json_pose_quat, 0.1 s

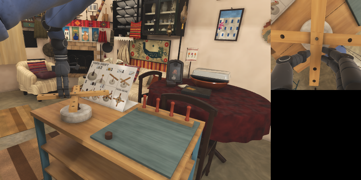R 512 210 144, 2 -1 -100, -49 -87 0, 30, tips 0 -27 176, 15 25 178, -15 25 177. Base. Camera 188 -628 446, 69 66 -31, 70 -71 5
{"arm": {"position": [0.512, 0.210, 0.144], "rotation": [0.004, 0.967, -0.254, 0.012], "gripper": 0.030, "thumb": [0.000, -0.027, 0.176], "index": [0.015, 0.025, 0.178], "middle": [-0.015, 0.025, 0.177]}, "base": [0.000, 0.000, 0.000]}

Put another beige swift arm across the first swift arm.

{"arm": {"position": [0.513, 0.210, 0.141], "rotation": [0.004, 0.967, -0.254, 0.013], "gripper": 0.015, "thumb": [0.000, -0.001, 0.165], "index": [0.015, 0.005, 0.170], "middle": [-0.015, 0.004, 0.170]}}
